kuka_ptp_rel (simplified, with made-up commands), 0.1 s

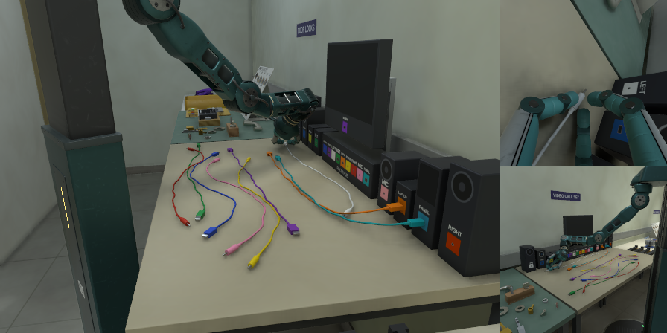R joints 1 39 50 43 -98 -3, 644 155 878, 53 60 -60, 85 -34 40, 16, tips 0 -17 152, 13 7 152, -15 9 153. Torso joints 690. Base. Camera -306 -849 1210, 58 75 -30, 79 -62 -3

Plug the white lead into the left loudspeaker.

PTP_REL {A1 -0.08, A2 0.09, A3 -0.66, A4 -0.04, A5 0.49, A6 -0.36}
GRIP(16.3)
